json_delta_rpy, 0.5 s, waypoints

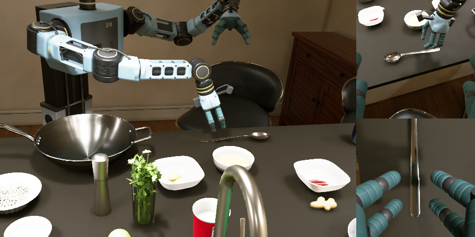R 623 64 71, 26 24 -93, 66 -75 -1, 31, tips 19 -24 131, 19 24 131, -19 24 131, -19 -24 131. L 525 309 323, 45 -70 -55, -87 -49 -8, 112, tips 19 66 131, 19 -66 131, -19 -66 131, -19 66 131. Camera 1180 -1054 671, -49 76 -43, 83 56 5

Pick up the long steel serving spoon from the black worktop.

{"right": {"position": {"x": 1.6, "y": 1.3, "z": -14.0}, "rotation": {"roll": 0.0, "pitch": -0.3, "yaw": 0.0}, "thumb": {"thumb_x": 0.0, "thumb_y": -0.2, "thumb_z": 0.0}, "index": {"index_x": 0.0, "index_y": 0.3, "index_z": 0.1}, "middle": {"middle_x": 0.0, "middle_y": 0.3, "middle_z": 0.1}, "ring": {"ring_x": 0.0, "ring_y": -0.3, "ring_z": 0.1}}, "left": {"position": {"x": -0.5, "y": -0.7, "z": 0.7}}}
